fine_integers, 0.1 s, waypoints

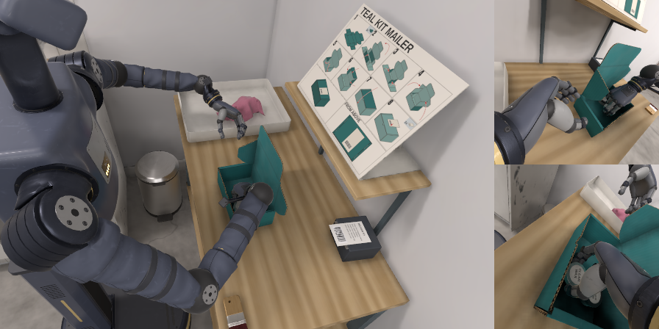R 479 48 25, 0 1 -100, -5 100 1, 48, tips 15 11 124, 24 73 125, 6 77 125, -11 42 56, -22 42 51. L 496 275 154, -16 -80 -57, -98 19 0, 45, tips 15 -17 125, 21 -77 125, 4 -77 126, -12 -78 121, -28 -79 109. Base. Camera 258 -550 920, 24 64 -73, 96 -27 9
47911,4833,2522,741,-31384,-90,4831,1505,1133,12414,2354,7275,12539,636,7652,12508,-1050,4215,5610,-2203,4184,5128,49646,27468,15398,14528,-17664,7548,4527,1498,-1673,12463,2092,-7705,12512,367,-7694,12568,-1208,-7751,12122,-2771,-7916,10921,0,0,0

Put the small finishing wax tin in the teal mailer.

47922,4816,1893,727,-31404,-99,3370,1590,2608,12250,2264,6465,12399,623,6939,12357,-977,4153,5630,-2110,4059,5252,49623,27435,15328,14393,-17615,7642,4572,1481,-1678,12466,2086,-7707,12599,371,-7700,12564,-1205,-7756,12118,-2746,-7962,10869,0,-1,-9
